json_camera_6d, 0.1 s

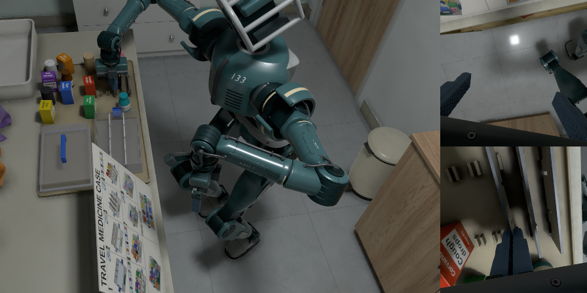R -402 -230 1648, -9 63 77, 97 -11 21, 2. L -51 118 1174, -9 63 77, 20 -75 63, 110. Base. Camera 2008, 9 -63 -77
{"right": {"position": [-0.402, -0.230, 1.648], "rotation": [-0.215, -0.770, 0.601, 0.972, -0.110, 0.207], "gripper": 0.002}, "left": {"position": [-0.051, 0.118, 1.174], "rotation": [-0.976, -0.209, 0.057, 0.197, -0.749, 0.633], "gripper": 0.110}, "base": [0.000, 0.000, 0.000]}

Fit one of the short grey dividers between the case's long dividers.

{"right": {"position": [-0.400, -0.245, 1.629], "rotation": [-0.215, -0.769, 0.601, 0.972, -0.109, 0.208], "gripper": 0.000}, "left": {"position": [-0.051, 0.118, 1.174], "rotation": [-0.976, -0.209, 0.057, 0.197, -0.749, 0.633], "gripper": 0.110}, "base": [0.000, 0.000, 0.000]}
